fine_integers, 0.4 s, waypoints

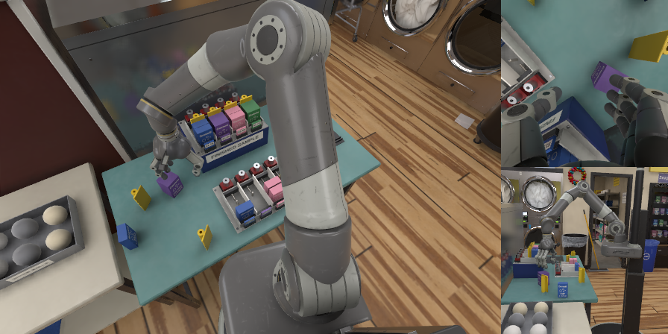R 520 257 996, -3 3 -100, 38 93 2, 82, tips 0 -54 176, 30 52 178, 0 52 178, -30 52 178. Base. Head -14 56. Camera 9 139 1704, 54 -14 -83, -25 -97 0
51966,25747,99596,-5951,-30441,-369,8230,0,-5370,17587,3034,5202,17817,0,5190,17838,-3034,5199,17843,0,0,0,-2522,9779

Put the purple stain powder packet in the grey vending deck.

53132,31756,99018,-12084,-29043,-228,8315,0,-5420,17588,3034,5237,17819,0,5229,17840,-3034,5236,17844,1,0,-3,-2516,9779
